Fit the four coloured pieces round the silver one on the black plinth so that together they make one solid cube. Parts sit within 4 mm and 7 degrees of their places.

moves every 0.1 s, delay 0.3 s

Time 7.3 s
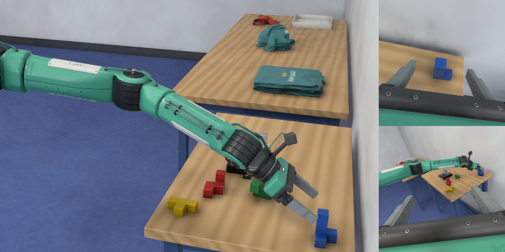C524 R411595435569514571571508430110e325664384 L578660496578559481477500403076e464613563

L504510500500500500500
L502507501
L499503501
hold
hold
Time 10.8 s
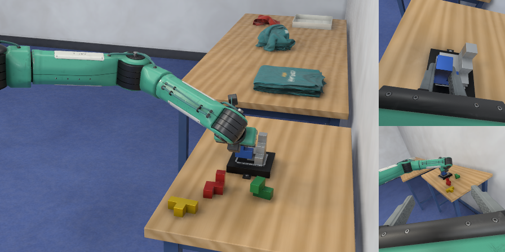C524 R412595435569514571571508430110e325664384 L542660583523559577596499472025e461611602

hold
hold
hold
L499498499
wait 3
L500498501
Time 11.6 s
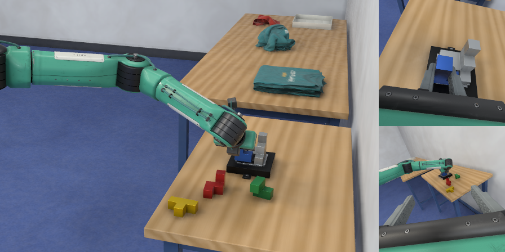C524 R412595435569514571571508430110e325664384 L542661583523559577596499472025e461611602

L501499502501499500500
L502499503
L503499503
L503499503
L502499503500499500500
L501499503
L500501501
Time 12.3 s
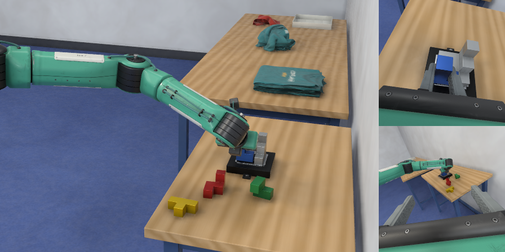C524 R412595435569514571571508430110e325664384 L543662584522559578596500473025e462611600

L499502501
L499503501
L499503500
L498503500
hold
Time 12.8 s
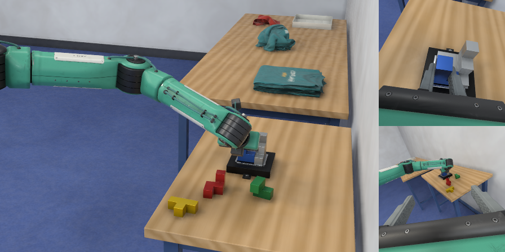C524 R411595435569514571571508430110e325664384 L544663584522559578596500473025e462612600

L498499500
hold
hold
hold
L499499500501500500510
hold
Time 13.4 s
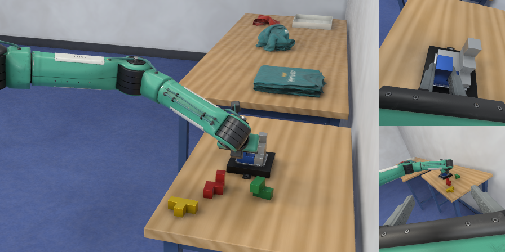C524 R412595435569514571571508430110e325664384 L544664584522559578596500473025e462612600

L499499500500500500500
hold
L498495499
L497487495
L496476489e503488494
L494466484e504483492
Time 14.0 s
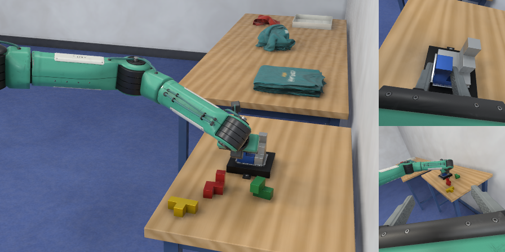C524 R411595435569514571571508430110e325664384 L544664584522559578596500473035e462612599

L494465483500500500508
L495472487
L497483492
hold
hold
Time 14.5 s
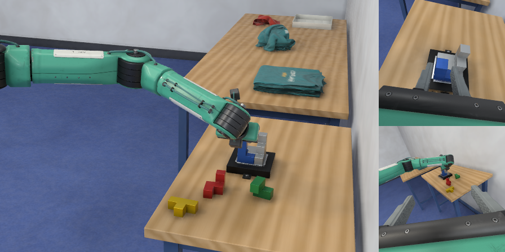C524 R411595435569514571571508430110e324664384 L542650577522559578596500473043e463605597

hold
hold
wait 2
L498499499
L495502490497500500500e501497495
L489507475493500500500e503491489
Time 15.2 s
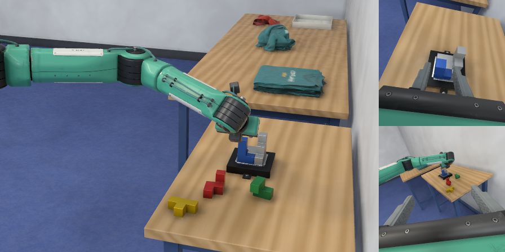C524 R411595435569514571571508430110e324664384 L541647576522559578596500473043e463604597

L481511461489499501500e504488485
Re500499501 L473513453487498502500e503486482
Re501501498 L469515455488496503500e503487482
L471511462490496504500e502486484
L477508474493496504500e502491486
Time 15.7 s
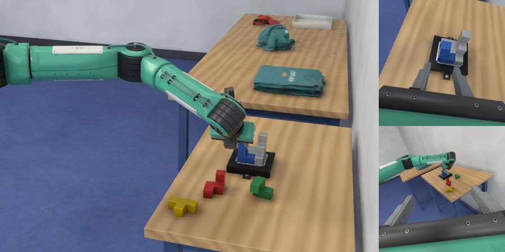C524 R411595435569514571571508430110e324664384 L534653561520569570597498475043e464600593

L487503488e501494491
Le501500495
L499499501499500500500
hold
hold
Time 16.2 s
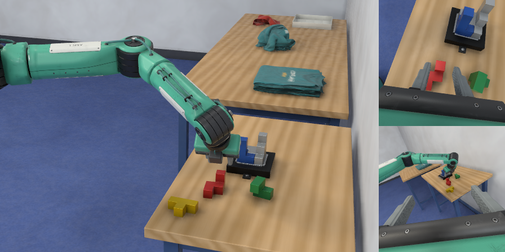C524 R411595435569514571571508430110e324664384 L525656549513576564598500480043e464595588

hold
L499504503
L500511505
L500519508
L501523510
L500522510
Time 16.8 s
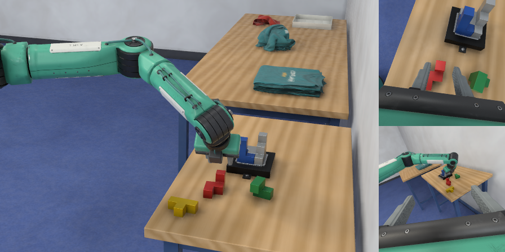C524 R411595435569514571571508430110e324664384 L525658550513577563598500480043e464596589

L500518508
L500513506
L500509504
L500504502
hold
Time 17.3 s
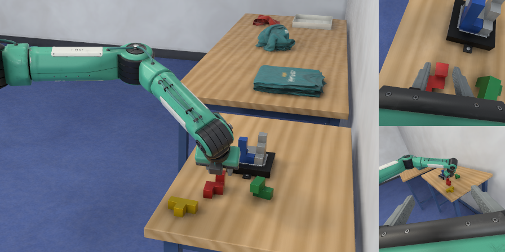C524 R411595435569514571571508430110e324664384 L525669554513577563598500480043e464602591

hold
L499499501500500500460
L499499501500499500460
L499499501500499500460e501497495
L499499500500500500476e501496495
L499498500e500500498
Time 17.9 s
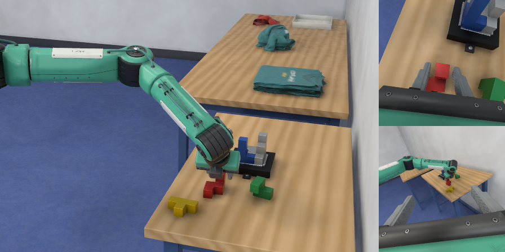C524 R411595435569514571571508430110e324664384 L526670555513576563598500480033e464603591

L499490500e500497499
L500480502500501500500
L504465505500507500500
L509455509500514500500
L515452513500522500500
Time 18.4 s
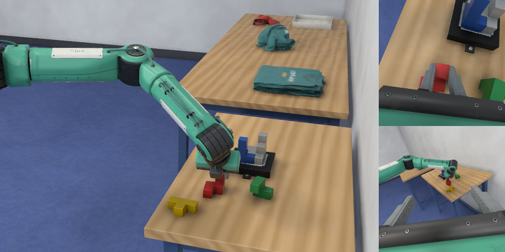C524 R412595435569514571571509430110e324664384 L526668555513576563598500480025e464599591

L519457517500528500500
L521466519500530500500
L522474518500531500500e486486535
L521482517500531500500e485492535
L520488517500531500500e484497535
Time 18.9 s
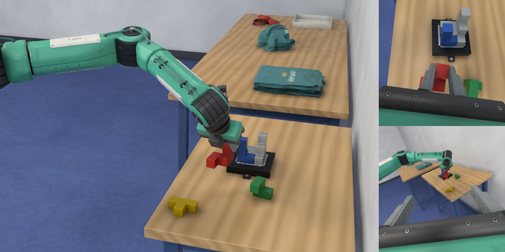C524 R411595435569514571571508430110e324664384 L533647561534577555585500447025e460588607

L520492517500531500500e484501533
L519495516500531500500e484505531
L518497515500531500500e484505528
L518499515500531499500
L517499515499530499500
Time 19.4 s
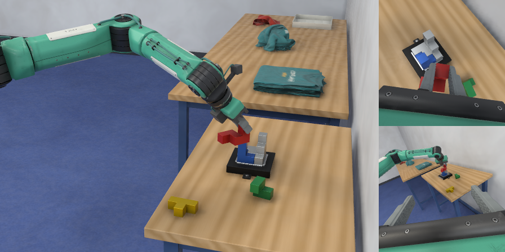C524 R411595435569514571571508430110e324664384 L545640570558577527542501409025e451587625

L515499515499528500500
L511500512500523500500
L508502509500518500500
L505504504500512500500
L502506503500506500500
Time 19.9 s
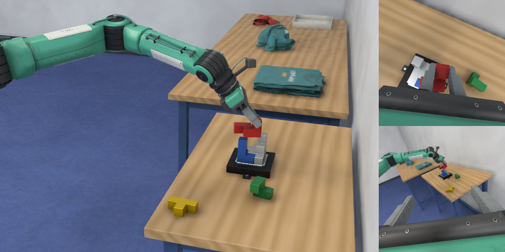C524 R412595435569514571571508430110e324664383 L554640577564577493489500401025e444590636

L500504501
L499500501500501500500
hold
hold
hold
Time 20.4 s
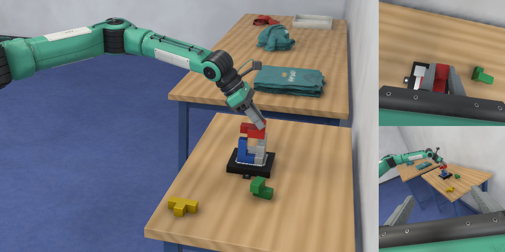C524 R412595435569514571571508430110e324664383 L557643579562577483474500403025e444592637

hold
L498498499
hold
L498498499
hold
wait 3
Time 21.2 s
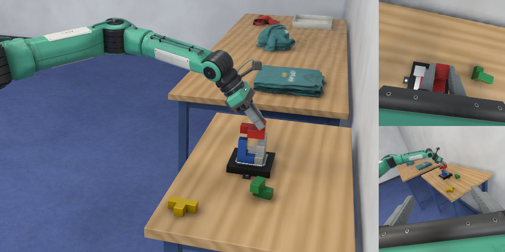C524 R412595435569514571571508430110e324664383 L557643579562577483474500404025e444592637

L499500499
L500501498
L500502498
L499501499
hold
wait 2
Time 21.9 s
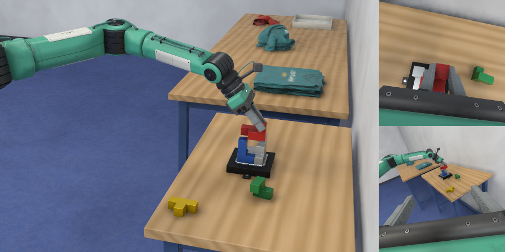C524 R412595435569514571571508430110e324664383 L557645579562577483474500404025e444593637

L499498499500501500500
hold
L498499499
L498500499
L498501500
L499501500
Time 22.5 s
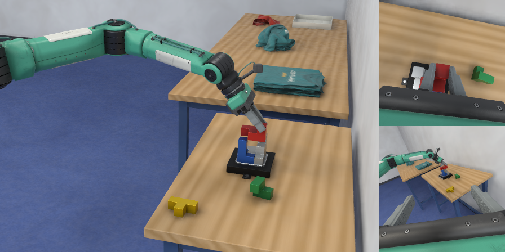C524 R412595435569514571571508430110e324664383 L557645578562577482473500404025e444593637

L499502500
L498503500
L497503500
L497503500
L498503499
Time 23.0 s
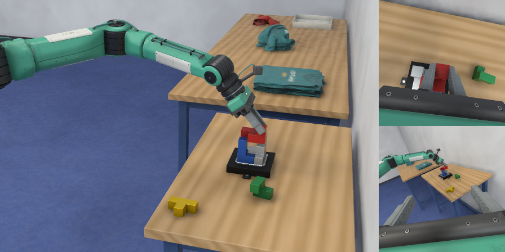C524 R412595435569514571571508430110e324664383 L557647578562577482473500404025e445594637

L498503499e501499498
L498503499e502497497
L498503500e500500499
L498503500e500502499
L498503500
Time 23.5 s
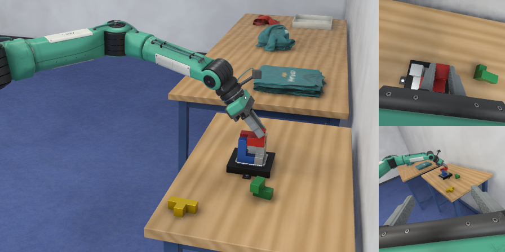C524 R412595435569514571571508430110e324664384 L557650578562577482473500404025e445594637

L498502499
L498502499
L498502500
L499503500
L499503500
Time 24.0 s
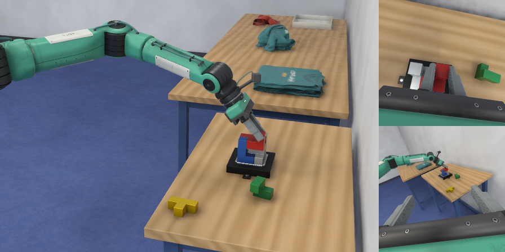C524 R412595435569514571571508430110e325664383 L556652578562577482473500404025e445594636

L499504499
L499504500
L498503500
L498503500
L499503500
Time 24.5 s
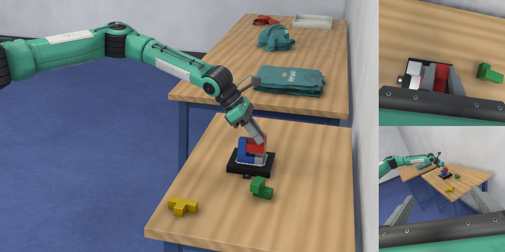C524 R412595435569514571571508430110e325664383 L557655578562577482473500404025e445595636

L499503500
L499502499
L499501499
L499500500
L498500500
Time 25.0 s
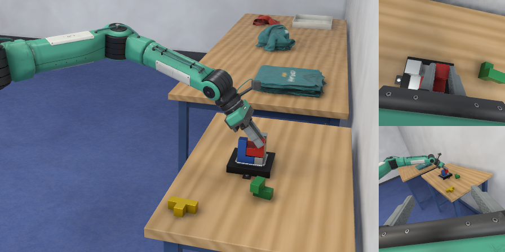C524 R412595435569514571571508430110e325664383 L557658578562577482473500404025e445596636

hold
hold
L499499500500500500510
hold
hold
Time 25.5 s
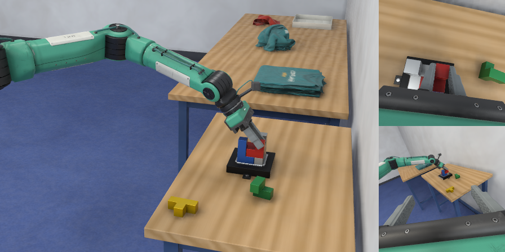C524 R412595435569514571571508430110e325664383 L557658578562576482473500404025e445597636

hold
L497494500
L494486501
L491476499500497499500
L488469494500491498500
L488474485500484497500
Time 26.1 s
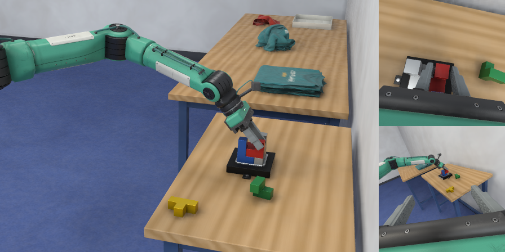C524 R412595435569514571571508430110e325664383 L556657578562577482473500404035e445596637

L493489475499476496500e515490479
L497502469500471495508
L499507467501469494500
L498509468501468494500
L496509468502468494500
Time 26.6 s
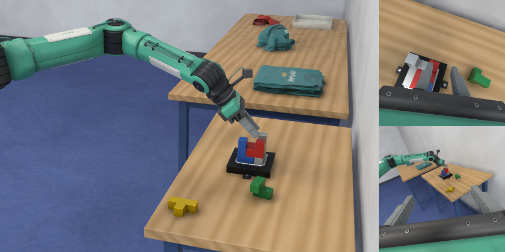C524 R411595436569514571571508430110e324664383 L552647571568573500501499400038e449591630

L495509468503468494500
L495509468503469495500
L495509468503470496500
L494509469503470496500e512516421
L493508473504474497500e505516426
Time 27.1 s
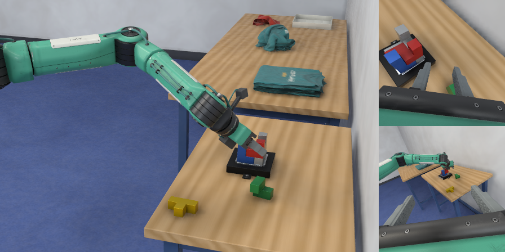C524 R412595435569514571571508430110e324664383 L551653554563565542556500417043e463595599

L494506480503481498500e501514440
L495503489502488499500e499512460
L497501496
L499500500500499500500
hold
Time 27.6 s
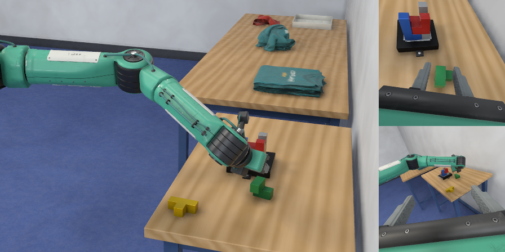C524 R412595435569514571571508430110e324664384 L549657540541559570586500450043e465602567

hold
L501504504
L503509507
L505516511
L506521513
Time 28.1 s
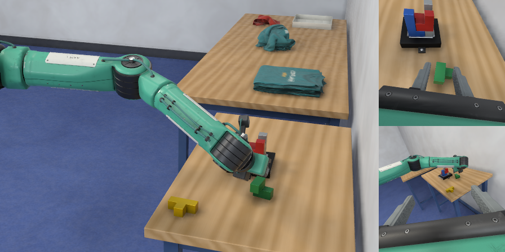C524 R411595435569514571571508430110e324664384 L549657539539559571588500452043e465603566

L505521512
L504517510499500499500
L502512507
L501508505
hold
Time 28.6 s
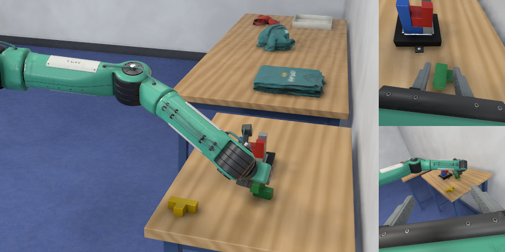C524 R412595435569514571571508430110e324664384 L552667545539559571588500452043e465609567

L499501501
L499499501500500500500
hold
L499498500
L497492498
L495483494
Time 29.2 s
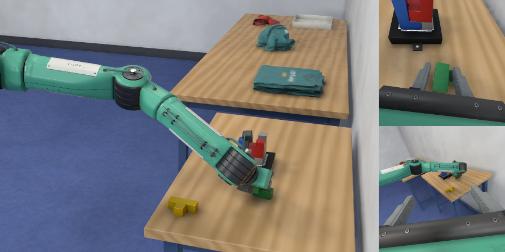C524 R411595435569514571571508430110e324664384 L552670546539559571588499452043e464610567

L493474490
L492470488
L493475490498499498500e500484498
L494485494497499497500e500489501
L496493498498500498500
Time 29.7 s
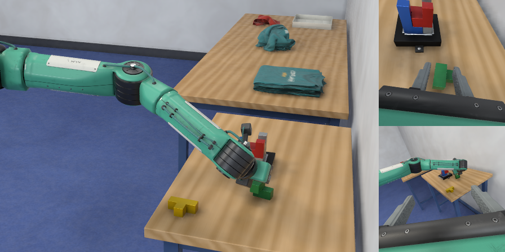C524 R411595435569514571571508430110e324664384 L550661542539559571588499452043e465605567

hold
hold
hold
hold
hold
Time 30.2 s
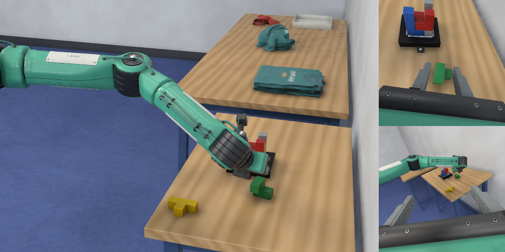C524 R411595435569514571571508430110e324664384 L549657540541560569588496452043e465602569

L500499502
L500500503
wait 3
L501507504
L504516508
L506524511
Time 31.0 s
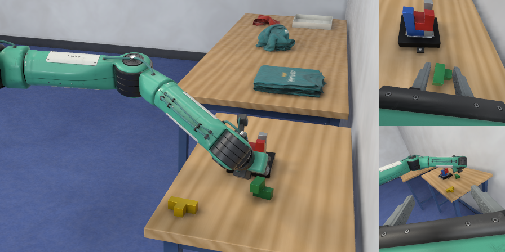C524 R411595435569514571571508430110e324664384 L549657541541560569588496452043e465602569

L506526512499501499500
L504522510
L502514508
L501505504
hold
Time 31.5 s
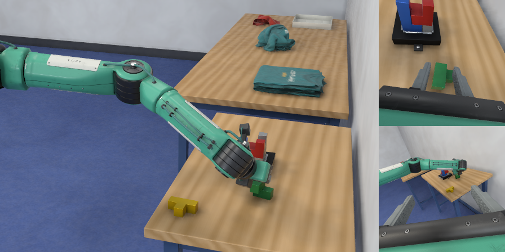C524 R412595435569514571571508430110e324664384 L552668545541560569587495452043e465609569

L499499501
hold
L499499501500500501460
L498499501502499503460
L497498500504499504461
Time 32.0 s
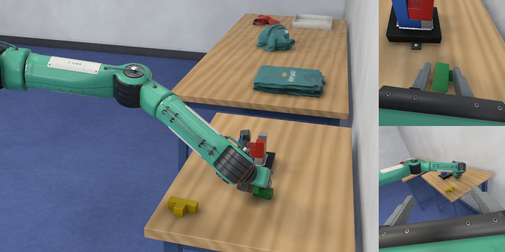C524 R411595435569514571571508430110e324664384 L553671546542560568587495452043e465610569

hold
L498497500
L499490502
L499479503
L498464507500499500500
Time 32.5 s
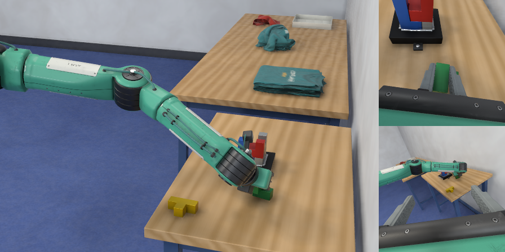C524 R411595435569514571571508430110e324664384 L552670546539559571588500452025e464610566

L497452513500498500500e503473513
L496446527500496500500e501469524
L494448541500495500500e499470535
L492460554500493500500
L491473561500492500500
